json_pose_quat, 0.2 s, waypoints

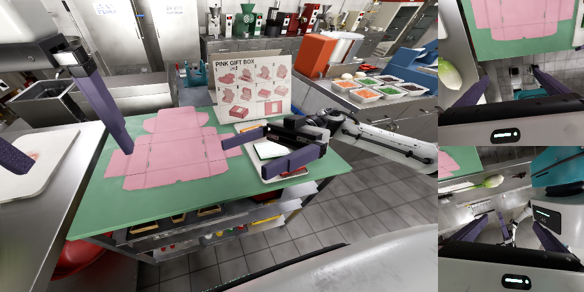R 318 -120 257, -21 98 5, -90 -21 38, 128. L 343 145 314, 0 0 -100, 0 -100 0, 128. Base. Head -15 46. Camera 148 -21 478, 67 -19 -72, -27 -96 0
{"right": {"position": [0.318, -0.120, 0.257], "rotation": [0.336, -0.441, 0.532, 0.640], "gripper": 0.128}, "left": {"position": [0.343, 0.145, 0.314], "rotation": [0.001, 1.000, 0.000, 0.000], "gripper": 0.128}, "base": [0.000, 0.000, 0.000], "head": [-0.269, 0.799]}

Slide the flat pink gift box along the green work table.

{"right": {"position": [0.332, -0.135, 0.248], "rotation": [0.317, -0.346, 0.581, 0.664]}, "left": {"position": [0.343, 0.145, 0.315]}}
